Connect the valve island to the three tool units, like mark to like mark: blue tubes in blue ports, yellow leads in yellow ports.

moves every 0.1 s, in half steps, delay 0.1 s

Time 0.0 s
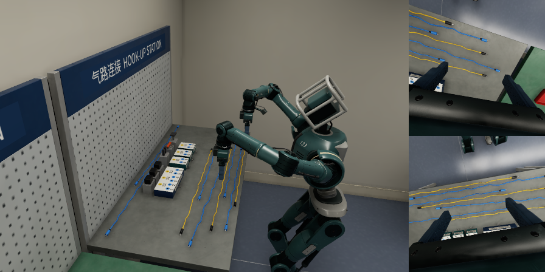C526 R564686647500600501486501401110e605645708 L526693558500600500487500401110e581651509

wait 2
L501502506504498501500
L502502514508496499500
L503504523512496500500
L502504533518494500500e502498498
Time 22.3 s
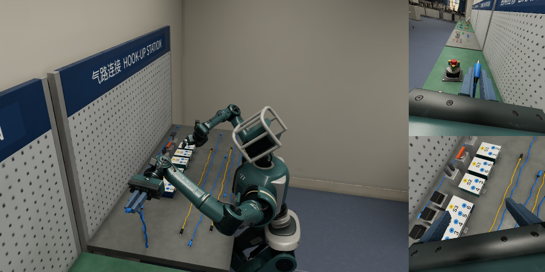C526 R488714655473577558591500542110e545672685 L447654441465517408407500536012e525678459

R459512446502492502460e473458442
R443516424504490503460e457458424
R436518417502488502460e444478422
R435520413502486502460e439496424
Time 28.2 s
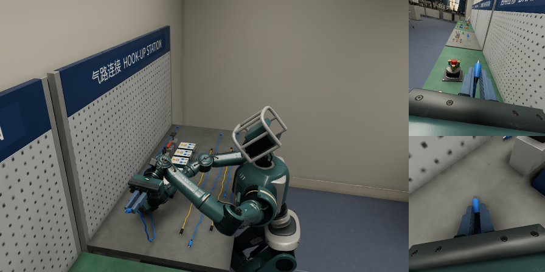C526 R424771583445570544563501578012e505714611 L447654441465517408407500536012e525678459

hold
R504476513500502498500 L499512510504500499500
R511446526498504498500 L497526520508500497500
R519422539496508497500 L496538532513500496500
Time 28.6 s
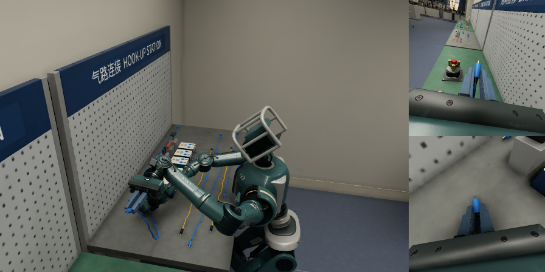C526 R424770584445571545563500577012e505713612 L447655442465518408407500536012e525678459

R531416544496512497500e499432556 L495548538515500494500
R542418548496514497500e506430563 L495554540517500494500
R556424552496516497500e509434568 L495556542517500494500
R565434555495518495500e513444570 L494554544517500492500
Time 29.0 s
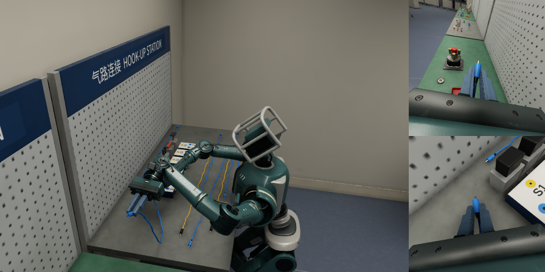C526 R430752593449573546569502573012e504699625 L446665449465529411407500536012e522679460

R572442554495520495500e517450567 L497554542517500492500
R576446554495520495500 L499554542517500492500e489498511
R580448555493520495500 L500552544519500492500e492490511
R580448555493522495500e534450563 L502552547519500494500e494486511
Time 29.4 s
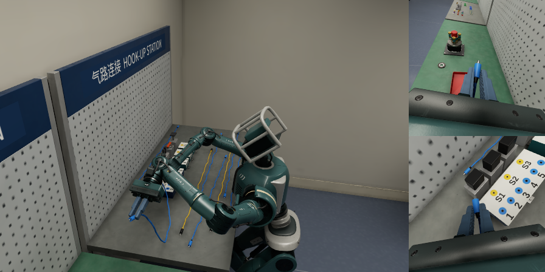C526 R445739605457575550578503563012e508688640 L445677459467542415407501536012e519679462

R579448557494522497500e548432551 L504552547519500492500e496488512
R577450558494522497500e556428548 L506552545519500492500e494492511
R574454564493522495500e562432550 L508548547521500493500e493494509
R569460574491524495500e563448557 L512548550521500493500e493496507
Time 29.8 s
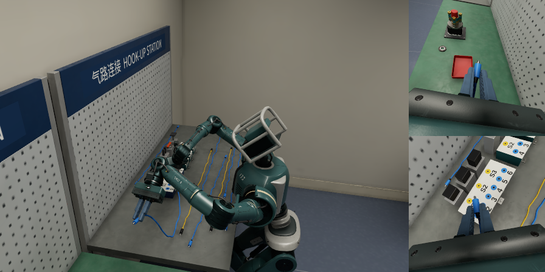C526 R464726619467579552587504549012e521671656 L446690470470556423407500537012e517677465

R564466583493524495500e567456559 L514550550521500493500e493500507
R555474590493524495500e564474563 L516548550519500490500e491502505
R548480595493522495500e559492570 L516544550521500491500e491502505
R539488600493522495500e555508572 L518544551521500493500e497494506
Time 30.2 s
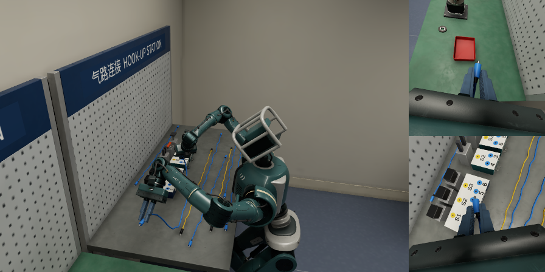C526 R477720637479583552594504533012e535665670 L449700481474569433407501537012e516677467

R533492603493522495500e552516567 L520544551521500493500e501494506
R529496603495520495500e550522563 L522542551521500491500e497500504
R527496602494520497500e551524559 L522542551521500491500
R527496602494520497500e549526555 L522540549521500493500
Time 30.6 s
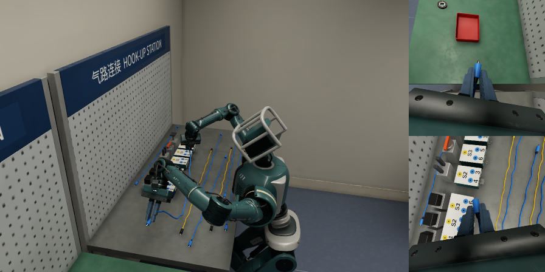C526 R484718659489586550598502519012e546670684 L453709492478580445407500537012e515676468

R527496600494520497500e546528546 L520536545519500492500
R523498584496516497500e538524535 L516528534515500494500
R516498563496512497500e527518524 L509520523511500495500
R508498533 L505508511
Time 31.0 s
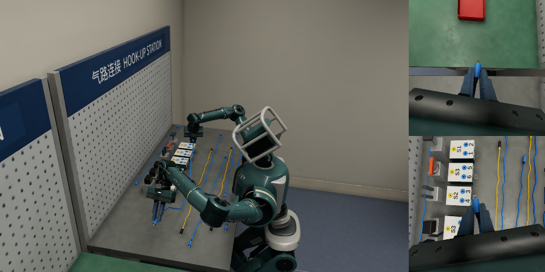C526 R489717679497588547600501505012e554675692 L457716501482587455407500537012e513678468

L501504504
hold
hold
hold
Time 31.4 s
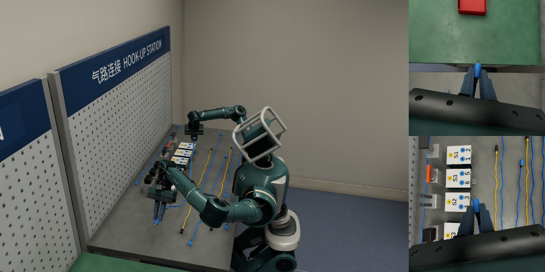C526 R489717681498588547600500504012e555675693 L457717502483588456407500537012e513678468

hold
B499498500
B498494500
B496490500
B495487500
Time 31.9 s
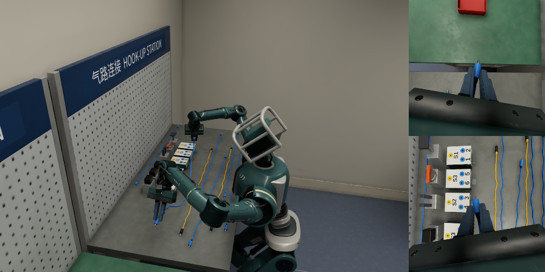C526 R490717682498588547600500504012e556675693 L458717503483588456407500537012e514678469

B493483500
B492479500
R502500502 B491476499
B490473499
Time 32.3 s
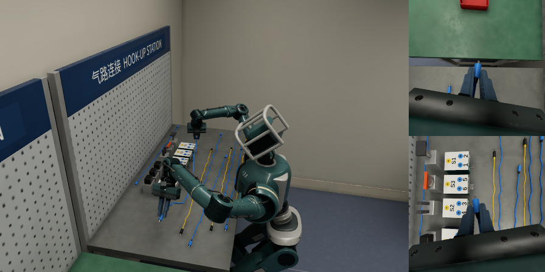C526 R494717688498588547600500504012e559675700 L462717509483588456407500537012e518678475

B489471499
B488468500
B487466500
B486464500
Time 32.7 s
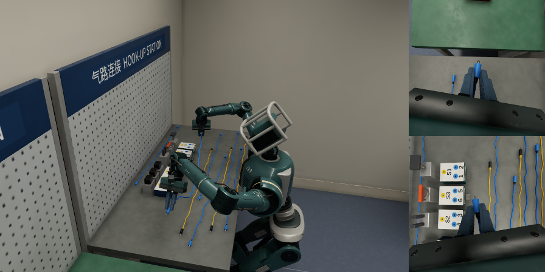C526 R502717702498588547600500504012e569675715 L469717522483588456407500537012e526678490

B486463499
B486462499
B485462499
B485461500
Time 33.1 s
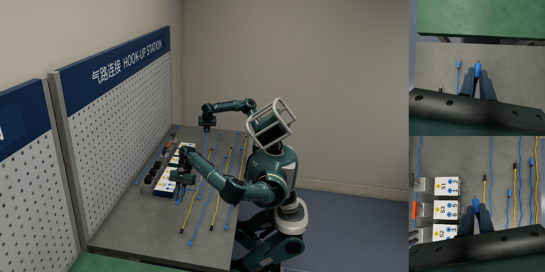C526 R511717717498588547600500503012e578675730 L478717538483588456407500538012e535678505

B485461500
B486462499
B486463499
B487465499
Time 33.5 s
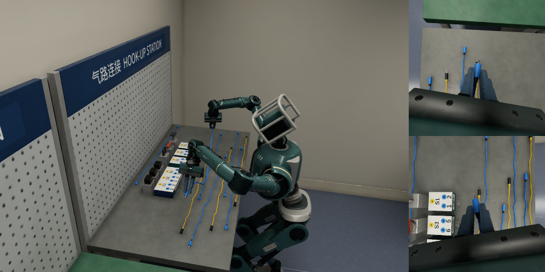C526 R520717732498588547600500503012e588675745 L487717553482588456407500538012e544678521

B487467500
B488469500
B489470500
B490473499
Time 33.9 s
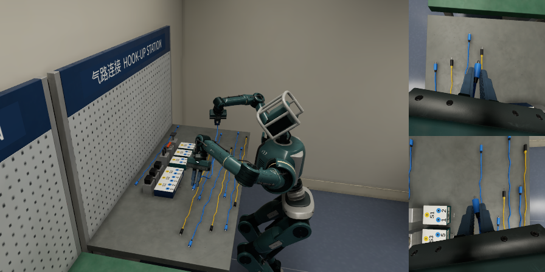C526 R528717744498588547600500503012e594675755 L494717565482588456407500538012e550678530

B491476499
L500500498 B492480500
B494484500
B495487500
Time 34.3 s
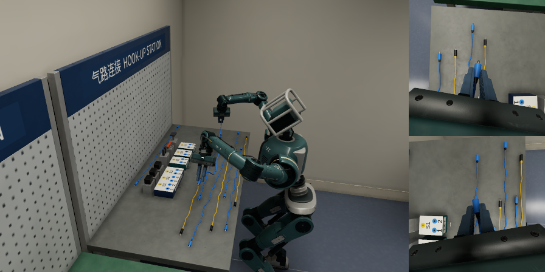C526 R534717754498588547600500503012e600675766 L501717575482588456407500538012e557678542

B497491500
B498495500
hold
hold
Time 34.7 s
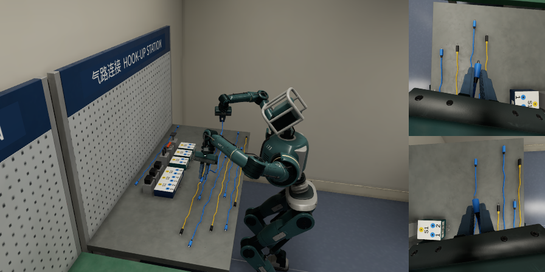C526 R536717758498588547600500503012e602675768 L503717578482588456407500538012e558678544

hold
hold
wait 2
R500492500e500492500 L500492500e500492500
R500478500e500478500 L500478500e500478500
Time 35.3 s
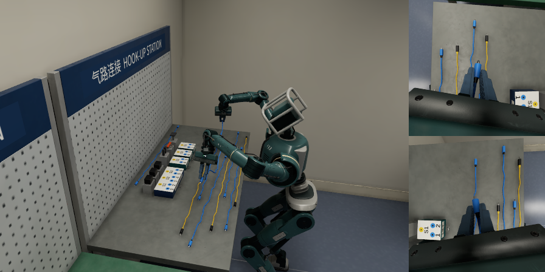C526 R536717757498588547600500503012e602675768 L503717578482588456407500538012e558678544

R500462500e500464500 L500462500e500464500
R500450500e500456498 L500450500e500456502
R500450500e500456498 L500450500e500456502
R500456500e500458500 L500454500e500458500
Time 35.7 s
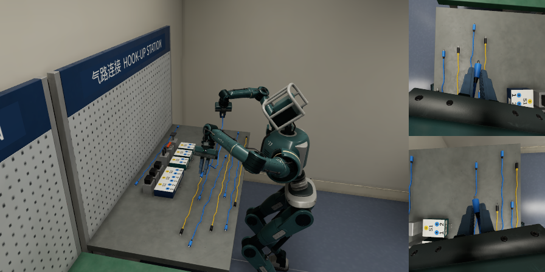C526 R536708757498588547600500503012e602669768 L502708578482588456407500538012e558671544

R500458500e500458500 L500456500e500456500
R500458500e500458500 L500460500e500458500
R500464500e500460500 L500464500e500460500
R500476500e500466502 L500476500e498466498
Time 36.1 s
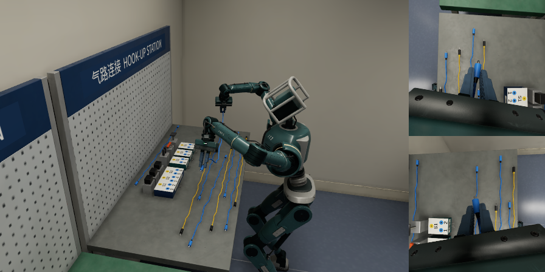C526 R536699757498588547600500503012e602659768 L502699578482588456407500538012e558662544

hold
hold
hold
hold
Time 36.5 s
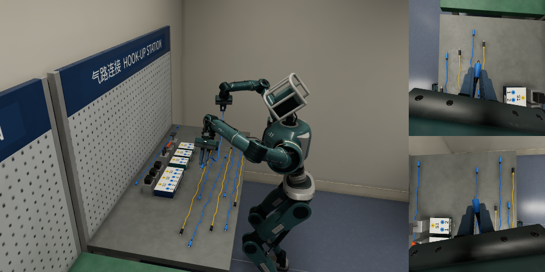C526 R536697757499588547600500503012e602655768 L502697578482588456407500538012e558658544

hold
hold
R496524483491506505500 L505524523510494501500
R492550467483512510500 L510550546520486503500
R490572456476518513500 L512570560528482504500
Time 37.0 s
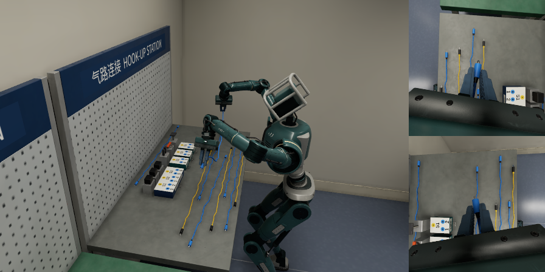C526 R536701755498590543600503500012e601657769 L503701581483590460406498535012e557660544

R488578450472520514500 L511578568532480504500
R487580448472520514500e494528511 L511578572534480502500e484522502
R483576447472522514500e493524509 L509574574534480502500
R476566451470522516500e491526509 L500566575534478504500
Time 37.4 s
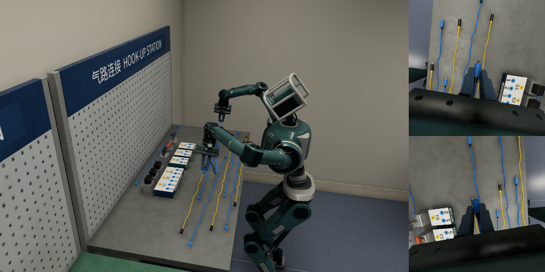C526 R533715746494596527599510486012e600662771 L505715594485596477403490522012e554664544

R466554453470520516500e489526507 L490554575534478504500
R455542458472520516500e484522502 L478540576534480504500
R447530461472522516500e478518497 L466528574534480504500
R436516461472522516500e476514495 L454514575534478504500
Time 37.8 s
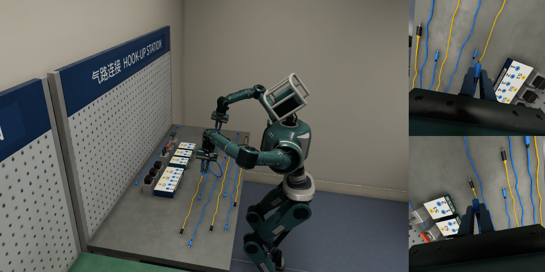C526 R526727735486599508593516468012e597667772 L503727610485599498401485503012e550668547

R428506464470520516500e473510490 L446504576534478504500
R422496468472520516500e469512488 L440494577534478504500
R415490471472520516500e466514485 L435490578534478504500
R413488471472520516500e464514483 L431488578534480504500
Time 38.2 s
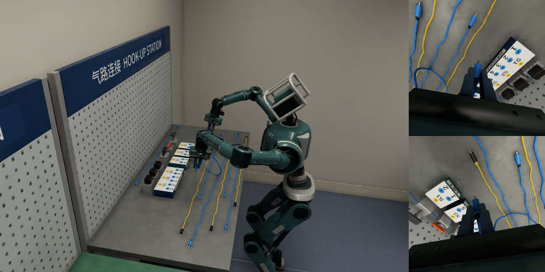C526 R509728727474596487584516448012e588670769 L491728629480595523403485480012e542671555

R415488471472522516500e466514483 L432488576534480504500
R415490469472522516500e464516481 L432490576533478506500
R415494469471522518500e466520481 L434494574533478506500
R421510470471520518500e466528483 L438506573532478504500
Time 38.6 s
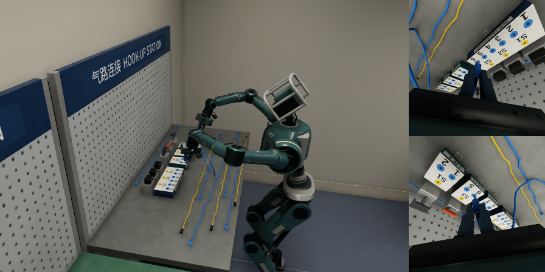C526 R493726721462589474574512434012e582673766 L478726643474588540407488464012e538674562

R425526470472520516500e468532484 L442524571532478504500
R435554471472520514500 L453554566529480506500
R449576473474518515500 L467578554526484505500
R468580480482512512500 L481580534518490502500
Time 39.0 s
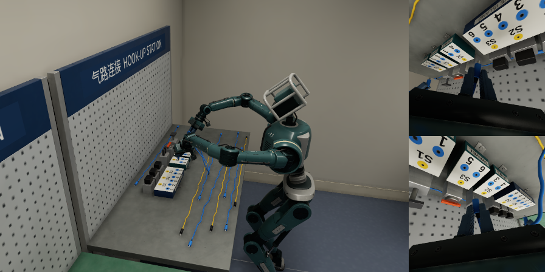C526 R477732715448577463561504421012e575680762 L466731659464576554414496449012e532681571

R485568490491508507500 L492568517510494501500
R497538496 L497538506
R500514498 L500514500
hold
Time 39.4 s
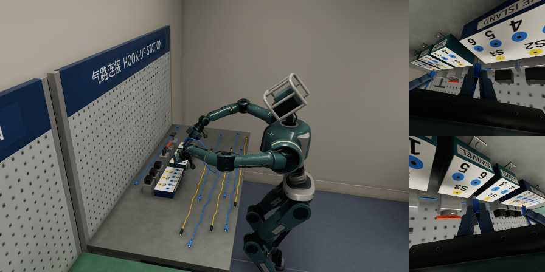C526 R473746712441570460556500417012e572689761 L463745664460571559417500444012e530690574

hold
hold
hold
hold
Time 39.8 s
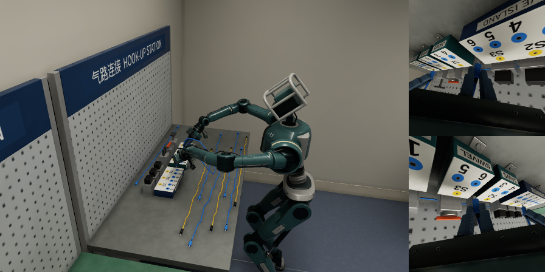C526 R473746712441570461556500417012e572689761 L463745663460571559417500444012e530690574

hold
hold
hold
hold
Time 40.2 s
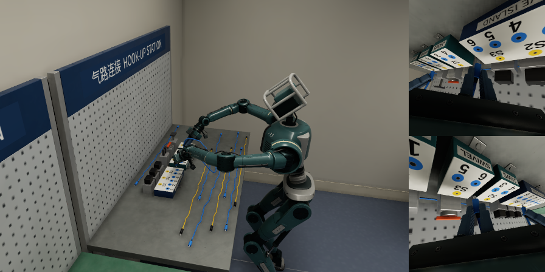C526 R473746712441571461556500417012e572689761 L463745663460571559417500444012e530690574

hold
hold
hold
hold
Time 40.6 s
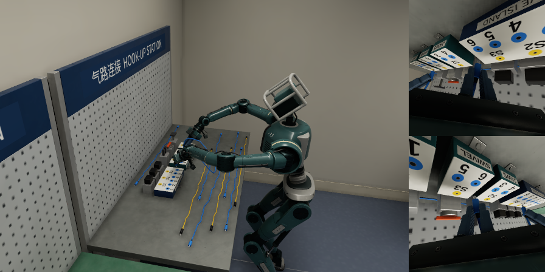C526 R473746712441571461556500417012e572689761 L463745663460571559417500444012e530690574

hold
R506518497 L503518504e499502504
R511536493 L507536509e496506512
R509534495 L505534507
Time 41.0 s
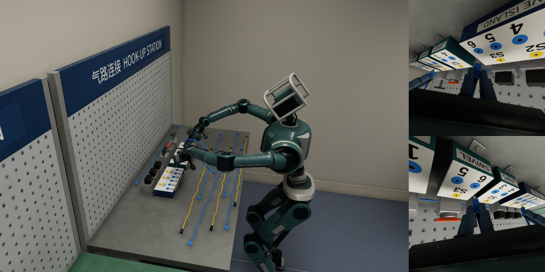C526 R474748711441571461556500417012e572689761 L464747664461571559417500444012e530690574

R504520499 L502520502
R502512500 L500512498
R500510500500500498500 L500510500
R500512500 L500512500498500500500
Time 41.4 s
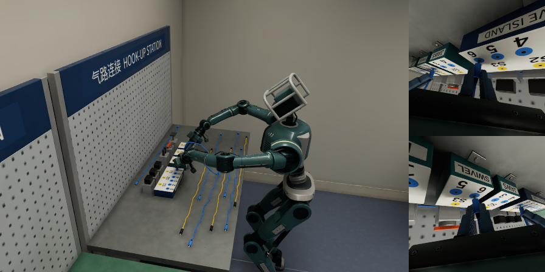C526 R474752711441571460556500417012e572691761 L464752665460571559417500444012e530692575

R502516500503500496500e497500496 L502516498
R502516502e497496496 L502516498498500498500
hold
hold
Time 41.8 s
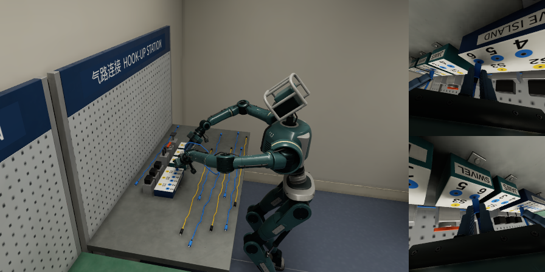C526 R474753711441571461556500417012e572691761 L464752664460570559417500444012e530693575

hold
R504530503503500494500 L503528496495500495500
R505544505505500493500 L504544497493500495500
R507558505506500489500 L505556495491500493500
R509568507506500485500 L505566493487500490500
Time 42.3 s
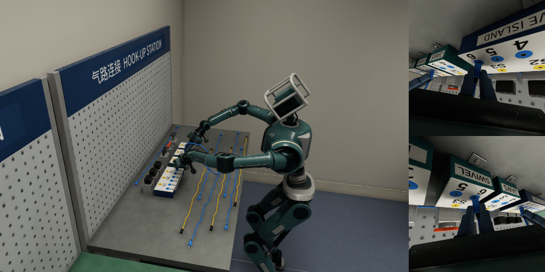C526 R474753711441570461556501417012e571692761 L464753664459570558417499444012e530693576

R509568507 L505562493
R507558505506500487500 L505558493
R504542503503498490500 L503542496493502491500
R502522500501498492500 L500522498497502494500
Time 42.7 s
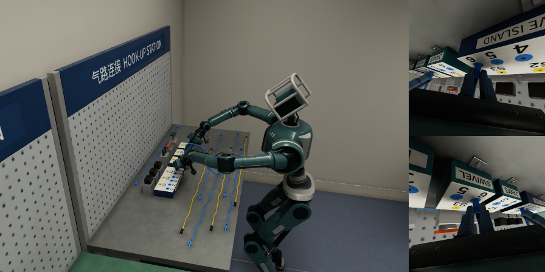C526 R474755711441571461555501417012e571693760 L464754664459570558418498443012e530694576

R500508500501500496500 L500506500499500496500
R498496498500500498500e500486498 L500494502498500498500e497486504
R498492498 L500492502500500500500
hold
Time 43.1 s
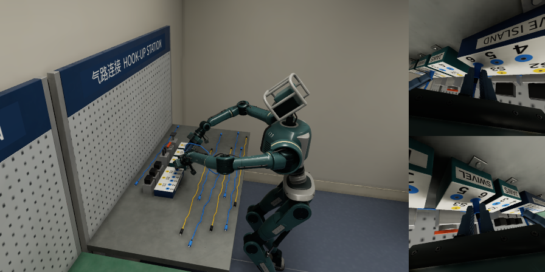C526 R474755711441571461556500417012e572692761 L464754664461571559417500444012e530694575

hold
R500494498498500502512 L500494502502500500512
hold
R500500500500500502500
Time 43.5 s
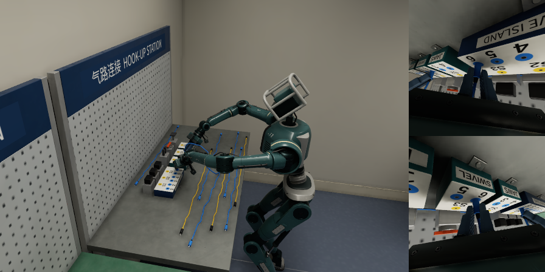C526 R474754711442571460556500417020e572691761 L464753665460570559417500444023e530693576

R502502502 L503502496
R519482513502498500500 L513482481498502500500
R533454523506496499500 L520456468494504501500
R533442523515490494500 L520440468484510502500
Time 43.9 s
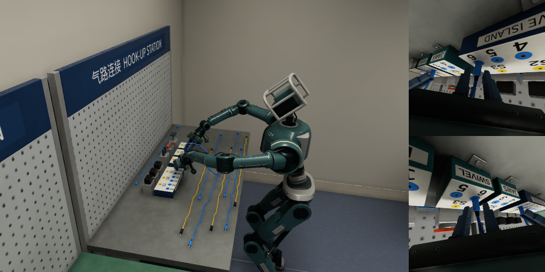C526 R477751712442571461557501418024e575688764 L465750662461571558417500445024e531690571

R522442515523482491500 L515440478473518503500
R513444510530478490500 L510442485469522502500
R511446508529478492500e492454483 L508446487469522502500e502456518
R515448508529478492500 L510448483469522502500e504454519
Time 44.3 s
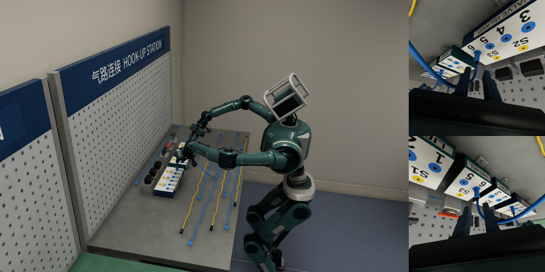C526 R481740715449579466566510425024e576682764 L469739658465579550411490455024e532683571

R519452513530478490500 L515452480469522502500
R524456515530478490500 L517456476469522502500
R528458516529478492500 L522458471469522504500
R536462517529478492500 L529462465469522504500
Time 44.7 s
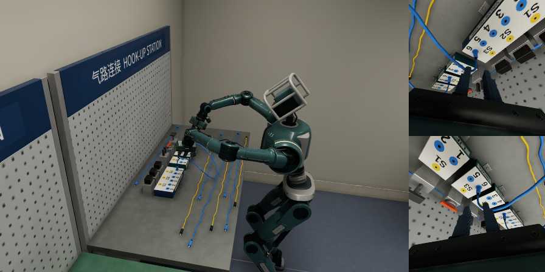C526 R485730718459588477578521441024e576673760 L471728654471588536406480474024e533675574

R542466520530480490500 L531468460469520502500
R547468524530480490500 L534472456469520502500
R549470527530478490500 L536474454469522502500
R549472525530478490500e522466501 L536472452467522502500e520464488
